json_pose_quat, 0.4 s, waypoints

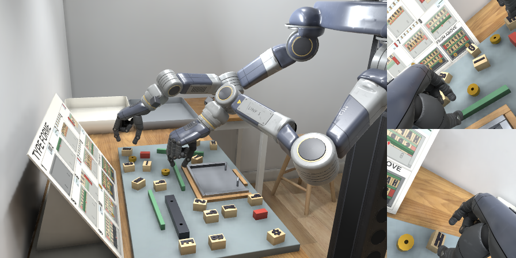R 680 -238 78, 13 -3 -99, 95 -28 14, 24, tips 15 20 125, 15 74 125, 6 44 75, -10 41 66, -22 39 60. L 549 -36 74, 14 -1 -99, -99 4 -14, 9, tips 15 -30 125, 15 -63 125, 6 -44 74, -10 -40 66, -21 -39 60. Base. Camera 756 858 518, -25 -90 -35, -97 26 3
{"right": {"position": [0.680, -0.238, 0.078], "rotation": [0.053, 0.798, 0.598, 0.043], "gripper": 0.024, "thumb": [0.015, 0.020, 0.125], "index": [0.015, 0.074, 0.125], "middle": [0.006, 0.044, 0.075], "ring": [-0.010, 0.041, 0.066], "little": [-0.022, 0.039, 0.060]}, "left": {"position": [0.549, -0.036, 0.074], "rotation": [0.048, -0.692, 0.718, -0.051], "gripper": 0.009, "thumb": [0.015, -0.030, 0.125], "index": [0.015, -0.063, 0.125], "middle": [0.006, -0.044, 0.074], "ring": [-0.010, -0.040, 0.066], "little": [-0.021, -0.039, 0.060]}, "base": [0.000, 0.000, 0.000]}

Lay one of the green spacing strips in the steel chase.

{"right": {"index": [0.015, 0.073, 0.125], "middle": [0.007, 0.044, 0.075], "little": [-0.021, 0.039, 0.060]}, "left": {"position": [0.550, -0.037, 0.055], "thumb": [0.015, -0.030, 0.124], "index": [0.015, -0.064, 0.125], "middle": [0.006, -0.044, 0.075]}}
